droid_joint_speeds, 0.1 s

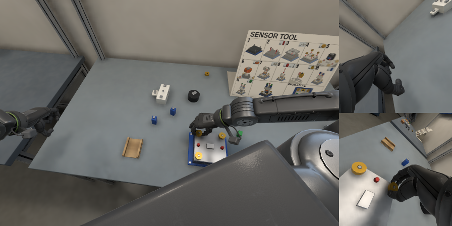R joints 85 93 -126 142 50 -30 9, 291 -232 60, 0 0 -100, 63 78 0, 19, tips 14 24 104, 21 55 105, 5 56 105, -9 36 47, -18 35 43. L joints 105 70 -123 118 63 -39 38, 491 256 132, 0 0 -100, -92 40 0, 20, tips 14 -17 90, 14 -62 92, 5 -36 62, -9 -34 55, -18 -32 50. Torso joints 746. Base. Head -23 57. Camera 116 -27 582, 50 -21 -84, -39 -92 0

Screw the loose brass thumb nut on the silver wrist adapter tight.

[-0.01, 0.00, 0.00, 0.00, -0.01, 0.00, 0.01, 0.94, -0.013, -0.130, 0.050, 0.013, 0.087, 0.029, 0.005, 0.060, 0.024, 0.000, 0.000, 0.000, 0.000, 0.000, 0.000, 0.00, 0.00, 0.00, 0.00, 0.00, 0.00, 0.00, 0.75, 0.000, 0.000, 0.000, 0.000, 0.000, 0.000, 0.000, 0.000, 0.000, 0.000, 0.000, 0.000, 0.000, 0.000, 0.000, 0.000, 0.000, 0.000, 0.00, 0.00, 0.00]
